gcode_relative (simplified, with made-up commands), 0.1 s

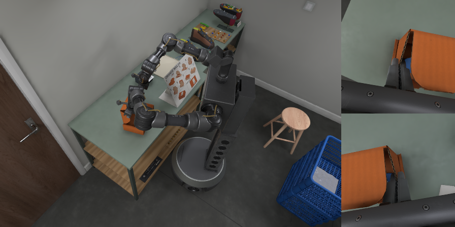R 595 -41 194, 26 0 -96, -1 -100 0, 2. L 603 189 195, 26 -3 -96, -10 -100 0, 2. Base. Camera 195 1020 1443, 8 -59 -80, -97 -22 6

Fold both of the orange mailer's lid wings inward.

T1 G91 G1 X-3.0 Y1.7 Z-0.8 A-0.2 B-1.2 C-2.1 S0.0
T2 G91 G1 X-2.3 Y-0.7 Z-0.9 A-0.3 B-1.8 C2.0 S0.0
